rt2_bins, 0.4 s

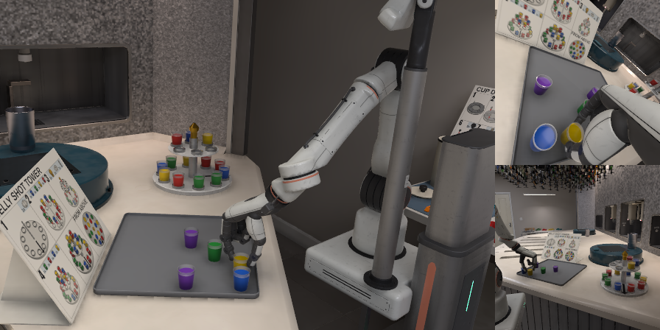R 186 435 52, 0 0 -100, 97 26 0, 20, tips 21 37 177, 22 94 178, 9 62 100, -14 57 90, -30 56 80. Camera -687 1247 719, 69 -64 -33, -66 -74 6

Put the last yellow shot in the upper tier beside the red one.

0 130 127 149 128 128 128 246 128 128 128 127 127 128 128 128 124 128 129 124 128 129 125
